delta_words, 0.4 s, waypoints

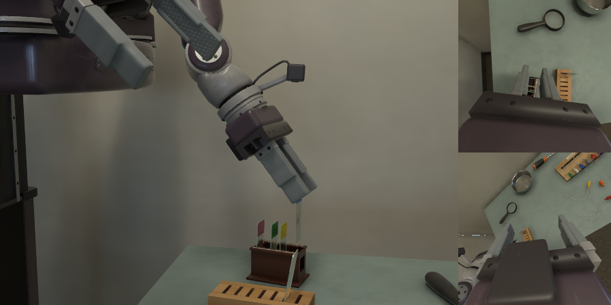R -50 -14 514, 68 69 -26, -55 24 -80, 94. L 97 160 744, 57 79 -25, -41 1 -91, 25. Camera 292, 0 15 99, 100 0 0

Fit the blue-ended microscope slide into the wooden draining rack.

R right 0 tipaway 0 L left 32 up 40 near 50 ccw 2 close 4
